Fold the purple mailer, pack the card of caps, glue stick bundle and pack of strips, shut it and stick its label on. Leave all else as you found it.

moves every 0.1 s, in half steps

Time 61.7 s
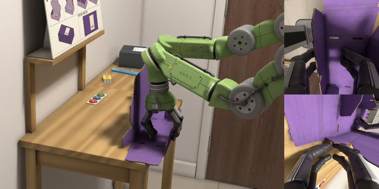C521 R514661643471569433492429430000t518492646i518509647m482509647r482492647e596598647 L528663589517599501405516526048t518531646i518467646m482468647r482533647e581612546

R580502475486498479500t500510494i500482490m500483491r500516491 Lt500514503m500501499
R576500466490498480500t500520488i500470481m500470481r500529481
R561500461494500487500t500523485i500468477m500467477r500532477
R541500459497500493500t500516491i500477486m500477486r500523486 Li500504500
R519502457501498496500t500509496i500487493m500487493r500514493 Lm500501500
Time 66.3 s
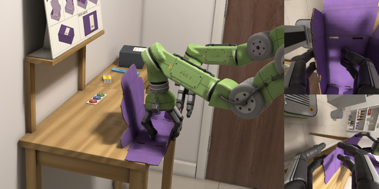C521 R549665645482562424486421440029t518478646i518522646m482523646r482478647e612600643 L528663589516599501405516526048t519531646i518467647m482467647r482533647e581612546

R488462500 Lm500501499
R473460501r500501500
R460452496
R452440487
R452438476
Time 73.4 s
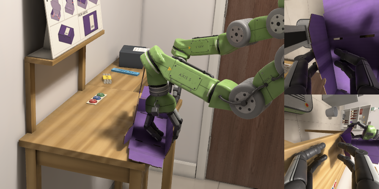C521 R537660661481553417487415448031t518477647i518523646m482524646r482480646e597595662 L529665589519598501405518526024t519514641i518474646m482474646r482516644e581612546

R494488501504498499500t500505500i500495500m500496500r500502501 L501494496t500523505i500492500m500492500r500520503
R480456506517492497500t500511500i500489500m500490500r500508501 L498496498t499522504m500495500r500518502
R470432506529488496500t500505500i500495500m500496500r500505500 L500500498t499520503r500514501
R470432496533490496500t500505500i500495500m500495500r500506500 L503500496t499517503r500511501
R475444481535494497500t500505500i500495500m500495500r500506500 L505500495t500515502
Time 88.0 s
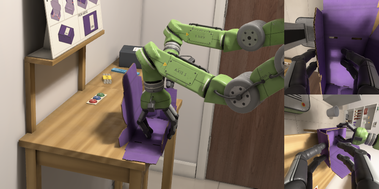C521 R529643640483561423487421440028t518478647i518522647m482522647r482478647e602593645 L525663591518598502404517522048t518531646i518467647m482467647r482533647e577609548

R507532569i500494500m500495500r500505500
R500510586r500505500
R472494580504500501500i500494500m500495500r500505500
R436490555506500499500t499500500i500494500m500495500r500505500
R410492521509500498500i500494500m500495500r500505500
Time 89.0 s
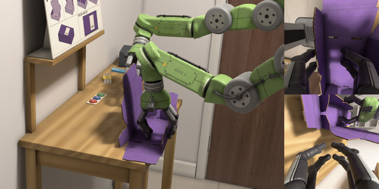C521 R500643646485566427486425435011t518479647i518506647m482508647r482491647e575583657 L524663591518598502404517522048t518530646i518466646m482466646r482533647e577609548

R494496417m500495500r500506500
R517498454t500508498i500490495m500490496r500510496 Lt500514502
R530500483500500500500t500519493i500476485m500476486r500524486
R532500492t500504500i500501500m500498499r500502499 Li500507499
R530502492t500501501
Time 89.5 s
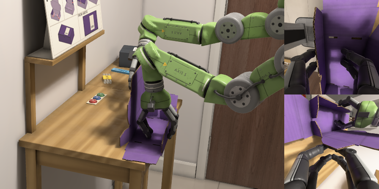C521 R505642637484567428485426434000t518485646i518499644m482506647r482494647e583588649 L525663591518598502404517522048t519531646i518467646m482467646r482533647e577609548

R530502492i500507503
R511504514t500503501i500504502 Lt499513503
R484506552t500504500
R484512582t500504500
R508516595i500503500m500500499r500500499
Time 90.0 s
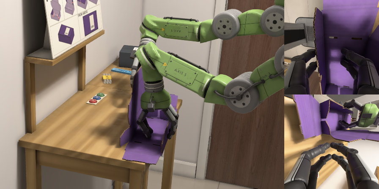C521 R507644649485566427486425435000t518489646i518504647m482507647r482493647e581587654 L525663591518598502404517522048t518531646i518467646m482467646r482533647e577609548

R542518586496500501500t500496500i500511500m500508499r500492499
R571518567493500503500t500490501i500515500m500513500r500487500 L505522495
R592522542489500502500t500491500m500512500r500488500 Lt500514503i500507499
R597526523487500502500 L505520495m500506500
R580548509485500503500
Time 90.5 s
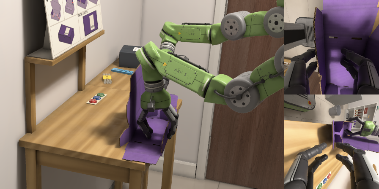C521 R528650663482559421487419442023t518480646i518519647m482519647r482481647e591589662 L525663591518598502404517522048t518531646i518467647m482467647r482533647e577609548

R551576500483500503500 Li500507499
R524570494487500502500
R505532495
R498506498 Lm500505499
hold
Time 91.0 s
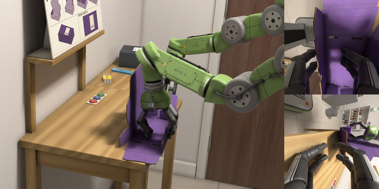C521 R533660662481553417489415449023t518480646i518520647m482520647r482480647e593594665 L525663591518598502404517522048t519531646i518467647m482467647r482533647e577609548

R498500498
R494500487
R488500469500498500500
R486492458502498498500 Li500506499m500505499
R488480459507500497500t500499500i500501500m500501500e516512460
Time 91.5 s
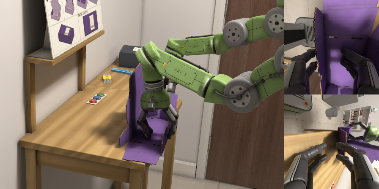C521 R531659656482554418488416447024t518480646i518520647m482520647r482480647e593595661 L525663591518598502404517522048t519531646i518467647m482467647r482533647e577609548

R488472455511500498500t500495500i500505500m500506500r500495500e524514452 Lm500504498
R488470445513500496500m500507500 Le496506499
R486472438513500496500m500507500 Lt499513502
R484472436511500496500
R484476444509498498500m500503500
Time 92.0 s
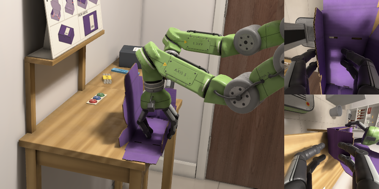C521 R528651641484564425486424437033t518475646i518524647m482526646r482475647e600597647 L525663591518598502404517522048t518531646i518467647m482467646r482533647e577609548

R488484455509498498500 Lm500504500
R490490467509500498500 Lt500513502
R493492474511500498500m500501501
R492492476515500497500
R492496476519500496500
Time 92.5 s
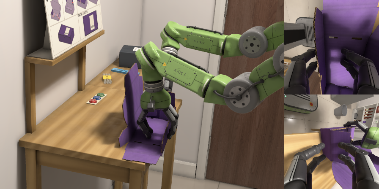C521 R526649634486573433484432429033t518475646i518524647m482525646r482475647e603597641 L525663591518598502404517522048t518532646i518467647m482467646r482533647e577609548

R492500476524500494500 L503520494
R493502474530500492500i500501500
R492504476532500492500
R494506480528498493500i500502500
R495506485522498494500 Lt500512503
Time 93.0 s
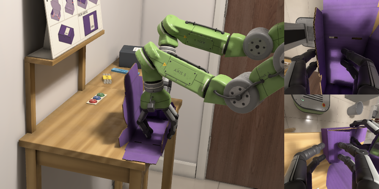C521 R525649630490588454482453414033t518475646i518524646m482524646r482475647e604597635 L525663591518598502404517522048t518532646i518467647m482467646r482533647e577609548

R496508487519500496500i500502500
R496510487524500494500i500502500 Lm500504500
R497516485532500492500
R495520485532500492500m500503501
R496524487528500493500i500502501m500502501
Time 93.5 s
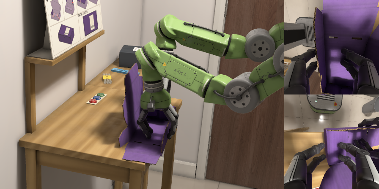C521 R525652627495597477480476405035t518475646i518526646m482525646r482475647e603597631 L525663591518598502404517522048t519532646i518467647m482467647r482533647e577609548

R496526489526500493500t500502500i500498500m500498500r500503500
R498530491524500492500t500505499i500492498m500492498r500508498
R499532496522500494500t500512496i500482494m500483494r500518494 Li500505498
R500534500517500495500t500509497i500485496m500485496r500514495
R500530500513500496500t500506498i500492498m500490497r500510497
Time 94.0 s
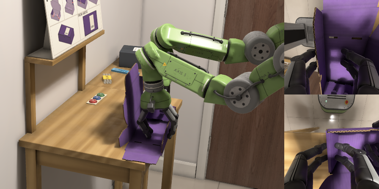C521 R525659627499600496479496402015t518483644i518513643m482513643r482484644e602599627 L525663591518598502404517522049t519532646i518467646m482467647r482533647e577609548

R498524498507498497500t500504499m500495499r500508498 Lt499512503
R498520498504498499500t500504499i500499500r500509498 Li500506499
R498518498504500499500t500508498i500494499m500494499r500513497
R500514500t500508498i500493498m500493498r500514496 Lm500504499
Rt500509498i500492498m500491498r500515496
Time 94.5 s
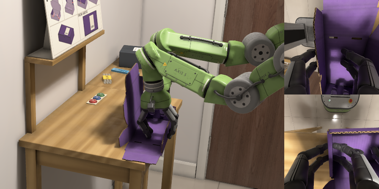C521 R525661628499600500479500402006t518488643i518509642m482509642r482488643e601600626 L525663591518598502404517522049t518531646i518467646m482467647r482533647e577609548

R499510496t500508497i500493497m500492497r500514495 Li500506500
R499510496t500508498i500491497m500490497r500515495
Rt500509497i500490496m500489496r500516494
R498510498t500509496i500489495m500488495r500517493
Rt500510496i500488495m500487494r500518492
Rt500511495i500486494m500485493r500519491 Lt500511502m500503499
Ri500485493m500484492 Li500505499
Rt500512494i500484492m500483491r500521490
hold
R498504498t500506498i500492497m500492497r500510496
R500496500t500500501i500499500m500500501r500501500
R500488500504500509500t500501500i500499500r500501500
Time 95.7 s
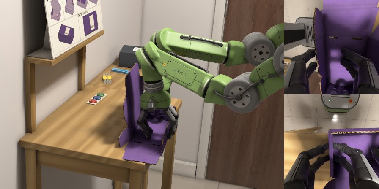C521 R525661628500600500479500402005t518489644i518510644m482510644r482489644e602600627 L525663591518598502404517522048t518531646i518467647m482467646r482533647e577609548

R500480498515502525500t500501499i500499499m500499499
R501476496521502537500r500502499 Lt500512503
R503478496523504539500 Lm500505500
R503482496525506538500i500496498m500496498 Lt500512503
R503488494527508538500i500495498 Li500506499
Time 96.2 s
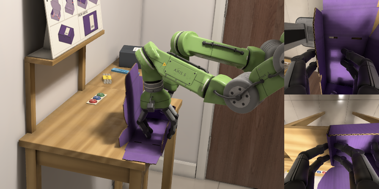C521 R525656628471594518474511404010t518487644i518513644m482511644r482488644e619605625 L525663591518598502404517522049t518531646i518467647m482467647r482533647e577609549

R503492494528510536500t500503499i500493498m500496499r500503499 L505522495i500506499
R505494495528510536500i500493497m500496499r500502499
R503496496528512536500t500505498i500492497m500498500
R503498496528512534500t500501500i500498500m500505503r500495503
R501498496521508527500t500496502i500504502m500503504r500498504
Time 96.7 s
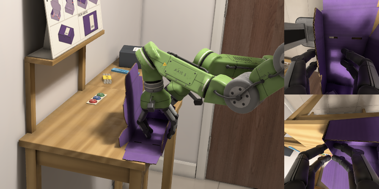C521 R525653628446572544459523412010t518487645i518512644m482508643r482490643e631609626 L525663591518598502404517522049t519532646i518467647m482467647r482533647e577609548

R498502498i500505502
R498504500t500497501m500498502r500503501
R498506500i500502501m500496500r500505500 L505524495m500503499
R498506500i500501501m500495500r500506500
R498506500m500495500r500505500
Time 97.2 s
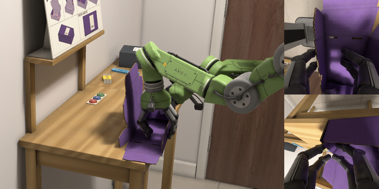C521 R525653627442567547457524413020t518482646i518518646m482507647r482491647e632610627 L525663591518598502404517522048t519532646i518467647m482468647r482533647e577609548

R498508500t500501500i500498500m500498499r500502499
R496508499t500506498i500491497m500492496r500508496 Lt500511502
R496510501
R498510502t500506498i500491497m500492496r500508496
R498512500t500506498i500491497m500491496r500509496 Li500505499m500502500
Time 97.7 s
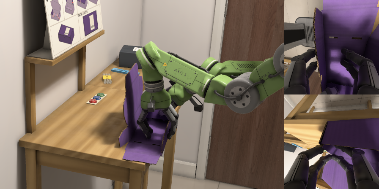C521 R525654627442566547457524413014t518484646i518515646m482506646r482494646e632610627 L525663591518598502404517522048t519532646i518467647m482468646r482533647e577609548

R498516500t500507498i500491497m500489495r500510495
R498520502t500508497i500492497m500488495r500511495
R500524502t501509497i500492497m500487494r500513494
R500528502i500492496m500486493r500514493
R500532502t501510496i500493496m500485492r500515492 Lt499509503
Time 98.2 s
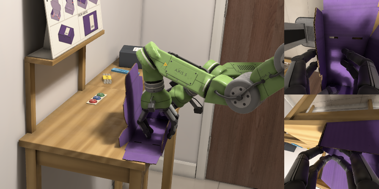C521 R525656627441565548457524413007t518485646i518507643m482505646r482494646e632610627 L525663591518598502404517522049t519533646i518468646m482468647r482533647e577609548

R500534502t500511496i500492497m500483492r500517492 Lm500501500
Rt500512495i500492496m500483491r500518491 L503526496i500503500
Rt500513495i500491496m500482491r500520491 Lt500508502
Rt500514494i500490495m500480490r500521490
Rt500515494i500489495m500479489r500522489 Lm500500499
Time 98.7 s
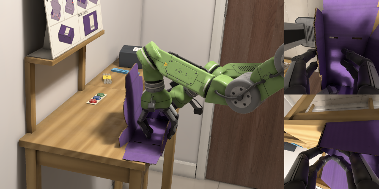C521 R525656627440564548456524413005t518485646i518506642m482505645r482493645e632610627 L525663591517598502404516522049t518532646i518468647m482468647r482533647e577609549

R499528504t500516493i500488494m500478488r500523488
R499518504i500487493m500477487r500524487 Li500503499
R501510504t500517492i500486492m500476486r500525486 Li500502499m500500501
R501502504t500518491i500485491m500475485r500526485
R499498504t500519491i500483491m500473484r500527484
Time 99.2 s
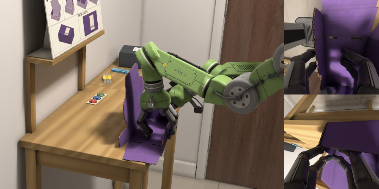C521 R525655627441566547457524413004t518486646i518506643m482506646r482494645e633610627 L524663591518598502404517522049t518530646i518466646m482466647r482533647e577609548

R500498502i500482490m500472483r500528483 Lm500502500
R500504502t500520490i500481489m500471482r500529482 L507522493i500505500
R498510502t500520490i500480488m500470481r500530481
R498518502t500521489i500479487m500469479r500531480 Li500505500m500503499
R500526502t500522488i500478486m500468478r500532479 Lt500510502
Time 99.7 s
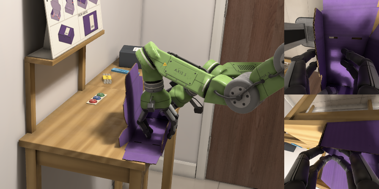C521 R525656627441565547457524413004t518486646i518506643m482506646r482494646e633610627 L525663591518598502404517522049t518532646i518467647m482467647r482533647e577609548

R500532502t500523488i500477486m500467478r500533478
R500540502t501524487i500476485m500466476r500534477 L503526496
R500542502m500465476r500535476
Rt500525486i500475484m500465475r500536475
Lm500500501
Lt500508502m500499500
Li500502499
Lt500507503
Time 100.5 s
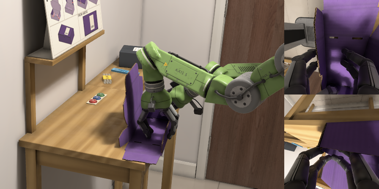C521 R525656627440564548456524413003t518486646i518505642m482505646r482493646e632610627 L525663591517598502404517522049t519532646i518468646m482467646r482533647e577609549

hold
R499534504t501522488i500479487m500469479r500531479 Li500502500
R499522504t501511495i500493497m500487492r500514492 Li500502500
R499510504t500498500i500510503m500508500r500493500
R499496504t500494501i500515504m500515501r500486501
R499484504494500487500t500494501i500516505m500517502r500484502
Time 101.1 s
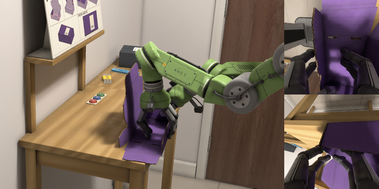C521 R526655627442567547458524413017t518482646i518515645m482514646r482486646e633610627 L524663591518598502404517522049t518530646i518465647m482465646r482533647e577609549

R493472505490498476500t500495501i500513503 Lt500511502
R493470505486498467500t500498501i500508502m500504501r500496501 L507524493i500505499m500503500
R493472505485496464500t501500500 L507522493
R491476504483496464500t500501500i500499500r500501500 Lt499511502i500505499m500503500
R493478505481496464500 L505524495i500505500
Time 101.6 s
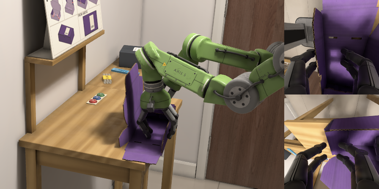C521 R525648628464587535468523408030t519480647i518525648m482521647r482479647e623606624 L524663591518598502404517522049t518531646i518466646m482466647r482533647e577609548

R495482505480496468500i500497500 Lm500503500
R497486506477496469500i500496499 Li500506500
R498488508475496471500i500496499 Lt500512502m500504500
R498490510473496472500 Li500506499
R497494514468496475500
